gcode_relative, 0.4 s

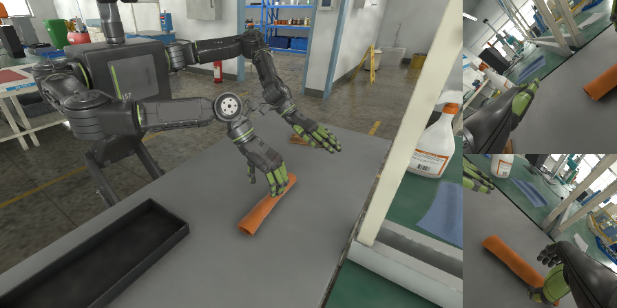R 645 9 877, 0 -1 -100, 98 19 0, 54, tips 15 12 124, 21 81 125, 4 81 125, -13 82 122, -28 84 109. L 634 266 849, 21 1 -98, -98 -3 -21, 28, tips 56 -104 74, 26 -141 100, 4 -153 102, -18 -145 98, -40 -122 85. Base. Camera 912 -425 1286, -56 63 -53, 76 66 -1

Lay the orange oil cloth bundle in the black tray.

T1 G91 G1 X10.5 Y25.1 Z-12.5
T2 G91 G1 X-0.1 Y0.4 Z0.1 A0.0 B0.0 C0.0 S28.2
T2 M100 (index) 0.7 -0.1 0.9
